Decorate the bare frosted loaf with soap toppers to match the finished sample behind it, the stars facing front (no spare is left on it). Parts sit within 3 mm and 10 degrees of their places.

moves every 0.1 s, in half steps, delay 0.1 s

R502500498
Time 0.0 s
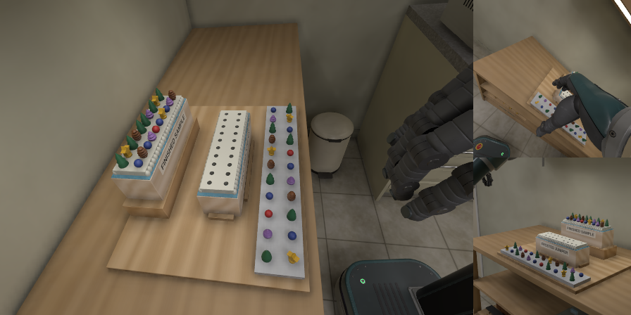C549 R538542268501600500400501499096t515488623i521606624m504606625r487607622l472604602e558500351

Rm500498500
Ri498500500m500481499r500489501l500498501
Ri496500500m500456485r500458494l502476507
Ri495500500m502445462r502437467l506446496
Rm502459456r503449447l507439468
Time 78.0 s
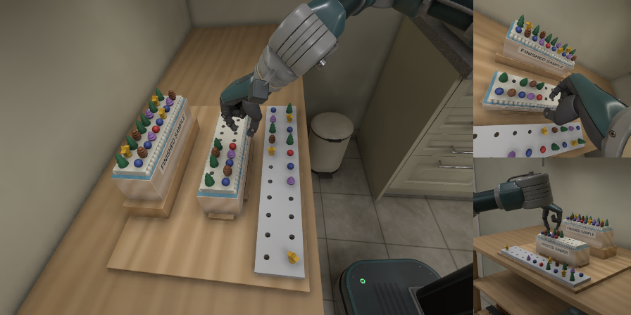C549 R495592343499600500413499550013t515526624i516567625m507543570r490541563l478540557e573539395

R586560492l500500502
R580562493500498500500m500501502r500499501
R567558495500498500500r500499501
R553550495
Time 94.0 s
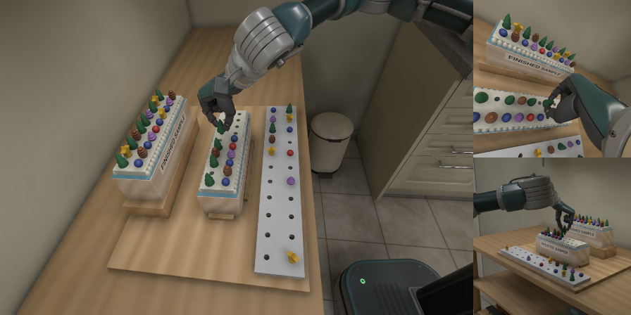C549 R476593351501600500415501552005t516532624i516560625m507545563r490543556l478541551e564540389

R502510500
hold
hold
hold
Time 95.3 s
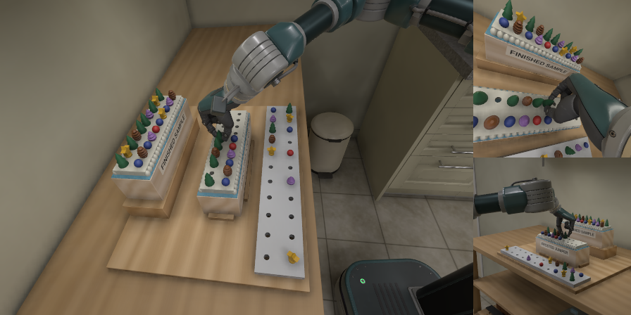C549 R476600351500600500415500553005t516532624i516560625m507545563r490543556l478541551e564542390

Rt501508498i501493498
R505500497t500503499i500498499
Rt500499500i500501500
Rt500498500i500501500
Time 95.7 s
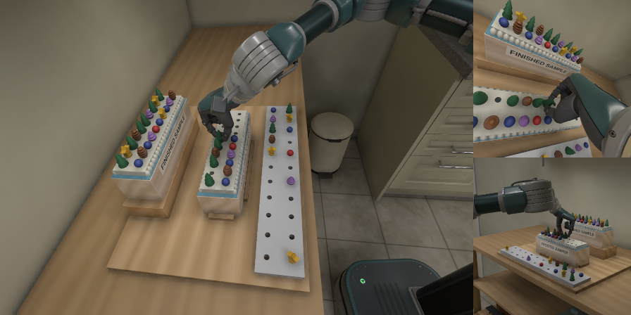C549 R477600351500600500415500553006t516532624i515561625m507545563r490543556l478541551e564542390

R502492498t500497500i500501500e498494498
R504482499t500497500i500501500e500488498
R507462495500498500500t500497500i500503500
R513448492i500504500m500499505r500500503l500500503
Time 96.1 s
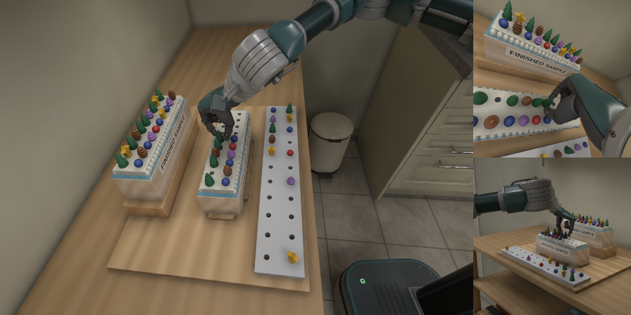C549 R477597351500600500415500552011t516529624i516563625m507545563r490543556l478541551e564540390

R537446479500496500500t500498500m500499504r500499504l500499503
R566460465t499499500m500497505r500498507l501498506
R585490457m500499506r500499504
R589522454500498500500i499501500m500500504r499501503l500500503
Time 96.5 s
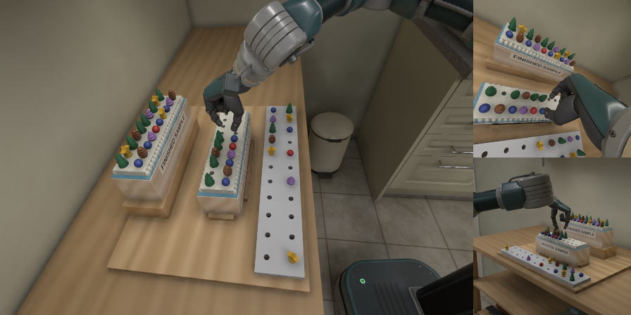C549 R486589346500600500414500551013t515527624i516567625m507543568r490541562l479540556e569538393

R585544453500496500500m500501504r500500502l500500502
R583554457r500500502l500500502
R579560459500496498500t500499500m499500502e505516507
R574562460m499500502r500499501e499516504
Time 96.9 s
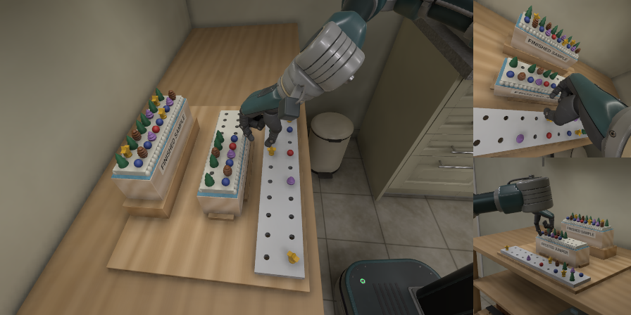C549 R504598337499600500413499549014t515527624i515568625m507543573r490541564l479539559e571541395

R564558465500496500500e494516497
R550550473r500499501
R533536482
R518526490500498500500
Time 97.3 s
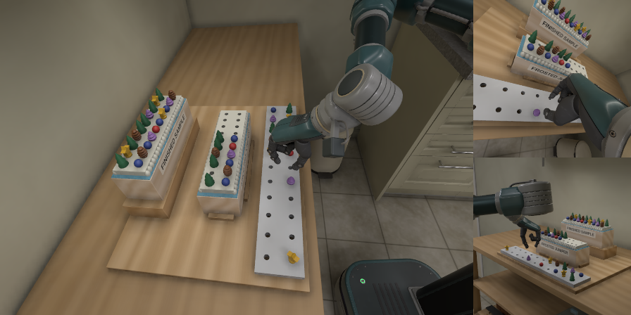C549 R516610331499600500412499547014t515526624i515568625m506543574r490540565l479539559e570544394

R509514495
hold
hold
hold
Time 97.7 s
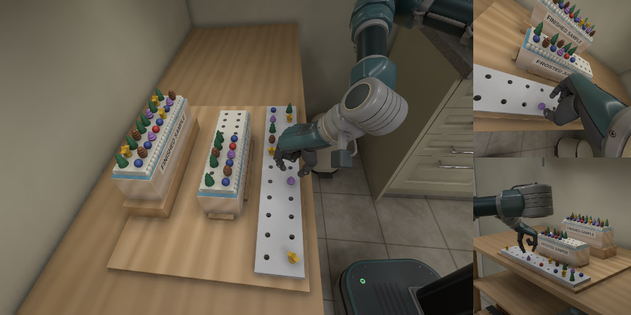C549 R518612331499600500411499546014t515526624i515568625m506543574r490540566l479539559e569545394

R500514498
R502528498
R502536498
R502534498
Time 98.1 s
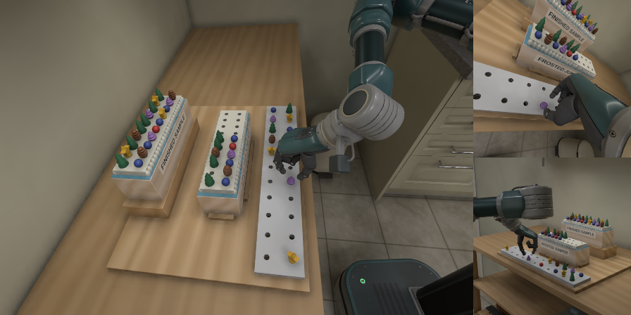C549 R518617331500600500411500547014t515526624i515568625m506543574r490540566l479539559e569547394

R502522498
R502510498t500501500i500498500
R503504496t500504500i500495500
hold
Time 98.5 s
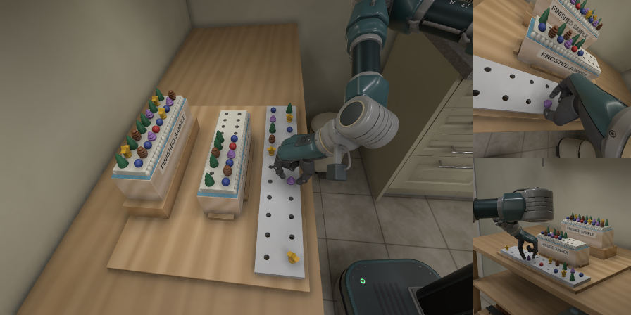C549 R518621331499600500411499547012t515527624i515566625m506543574r490540566l479539559e568549394

R500500498i500495500
R500500498t500503500i501495500
R502500498i501495500
Rt500503500i501495500
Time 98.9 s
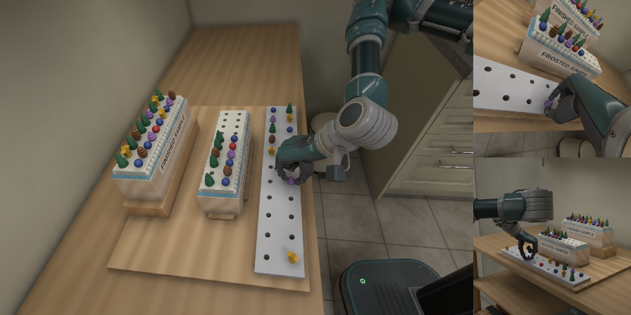C549 R518621330499600500411499547005t515531624i516560626m506543574r490540566l479539559e568549394

Rt500503500i500495500
Rt500501500i500498499
Rt501505499i501494498m500500499r500500499l500500499
Rt501509497i502491496m500500497r500500497l500500497
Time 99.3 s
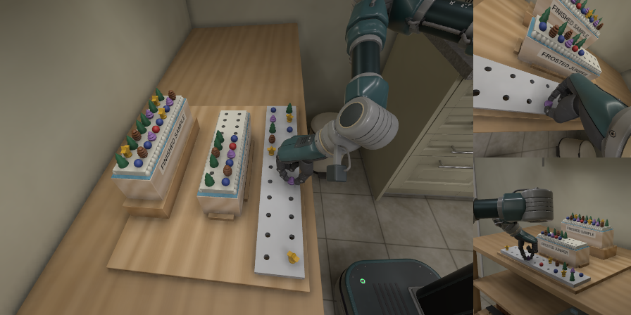C549 R518621330499600500411499547004t515532624i516558625m506543574r490540566l479539559e568549394

R502494498t501511497i502490497l501500497
R502490498t501511497i501489497m500500497r500500497
Rm500500497r500500497l501501498
Rt501511497i501489496m500500497l500500498
